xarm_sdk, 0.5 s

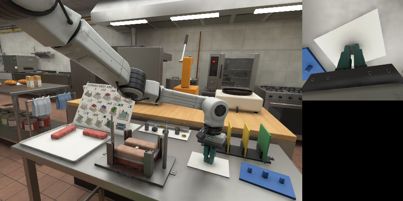R 791 -330 22, 0 0 -100, 22 98 0, 13. Base. Camera 159 -352 400, 88 41 -22, 43 -90 3
arm.set_servo_cartesian([790.8, -330.0, 21.6, 180.0, -0.1, 167.5])
arm.set_gripper_position(117)
base.move(0.0, 0.0, 0.0)

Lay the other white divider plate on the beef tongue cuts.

arm.set_servo_cartesian([790.8, -329.7, 125.0, 180.0, -0.1, 167.6])
arm.set_gripper_position(3)
